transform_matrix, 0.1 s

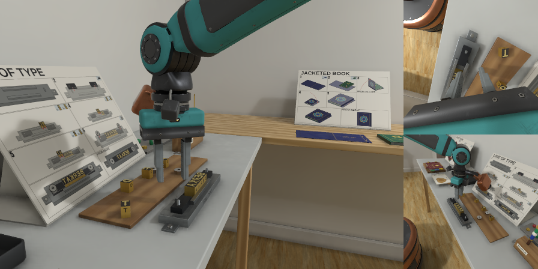R 579 -180 70, 0 -1 -100, 76 65 -1, 36. Camera 330 274 262, 38 -90 -22, -92 -39 1
matrix: -0.653 0.757 -0.002 0.579 0.757 0.653 -0.006 -0.180 -0.003 -0.005 -1.000 0.070; gripper: 0.036

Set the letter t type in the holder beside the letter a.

matrix: -0.971 0.237 0.000 0.602 0.237 0.971 -0.005 -0.149 -0.002 -0.005 -1.000 0.075
